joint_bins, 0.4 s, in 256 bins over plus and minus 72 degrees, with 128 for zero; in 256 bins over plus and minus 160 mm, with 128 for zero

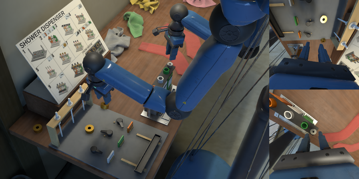R joints -11 -10 127 0 -113 144, 360 -163 1002, 6 2 -100, 73 -68 3, 32. L joints 8 10 104 14 -114 -104, 486 221 1006, 2 -22 -98, 98 -20 7, 32. Torso joints 816. Base. Camera -10 925 1910, 32 -63 -71, -89 -46 1

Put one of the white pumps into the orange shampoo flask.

128 128 128 128 128 128 86 147 147 102 139 134 158 86 128 128 128 128
